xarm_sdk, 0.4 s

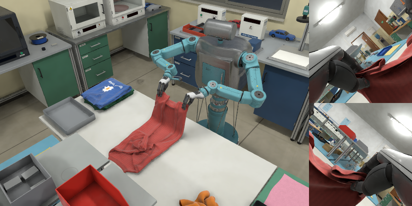R 623 -104 204, 63 16 -76, 74 19 65, 1, tips 15 33 125, 21 50 125, 5 49 126. L 624 101 204, 62 -17 -76, -73 21 -65, 0, tips 15 -35 125, 21 -49 125, 2 -48 126. Base. Camera 1644 879 1204, -56 -57 -60, -69 72 -4
right.set_servo_cartesian([622.9, -103.6, 203.7, 139.7, -0.2, 104.4])
right.set_gripper_position(7)
right.move_thumb(15.5, 33.4, 125.3)
right.move_index(21.4, 49.5, 125.2)
right.move_middle(5.4, 48.9, 126.1)
left.set_servo_cartesian([624.2, 100.7, 204.3, -139.8, 0.2, -105.8])
left.set_gripper_position(0)
left.move_thumb(14.7, -34.8, 125.1)
left.move_index(20.9, -49.0, 125.2)
left.move_middle(1.8, -48.4, 126.0)
base.move(0.0, 0.0, 0.0)

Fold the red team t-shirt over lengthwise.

right.set_servo_cartesian([623.9, -103.8, 204.7, 140.0, 0.0, 104.3])
right.set_gripper_position(0)
right.move_thumb(19.1, 68.4, 109.3)
right.move_index(18.6, 29.3, 114.7)
right.move_middle(4.9, 36.2, 118.7)
left.set_servo_cartesian([624.6, 100.5, 205.2, -139.9, 0.1, -105.8])
left.set_gripper_position(1)
left.move_thumb(18.9, -69.5, 109.5)
left.move_index(18.5, -26.8, 114.1)
left.move_middle(5.6, -36.5, 118.7)
base.move(0.1, 0.0, 0.0)
